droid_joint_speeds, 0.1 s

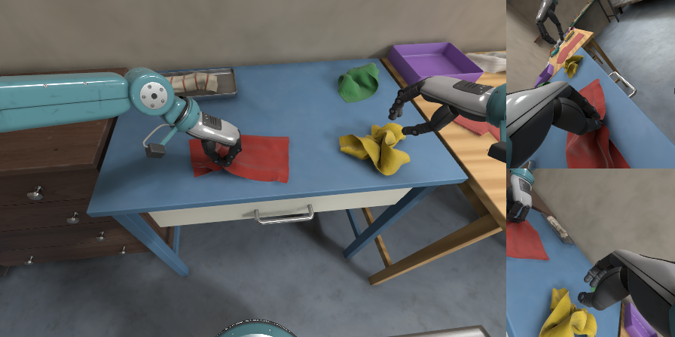R joints 49 95 -47 126 71 -24 20, 496 -337 935, 31 15 -94, 86 39 34, 22, tips 15 28 124, 21 65 125, 4 65 125. L joints 100 28 -105 91 107 -40 -34, 516 24 828, 3 0 -100, -7 100 0, 0, tips 15 -37 125, 21 -49 125, 4 -50 125. Torso joints 219. Base. Head -6 54. Camera 178 -7 1262, 58 -6 -81, -10 -99 0

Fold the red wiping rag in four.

[0.00, 0.00, 0.00, 0.00, 0.00, 0.00, -0.01, 0.77, 0.000, 0.000, 0.000, 0.000, 0.000, 0.000, 0.000, 0.000, 0.000, 0.07, 0.02, 0.08, -0.01, 0.07, -0.12, -0.02, 1.00, 0.000, 0.000, 0.000, 0.000, 0.000, 0.000, 0.000, 0.000, 0.000, 0.000, 0.000, 0.000, 0.00, 0.00, 0.00]
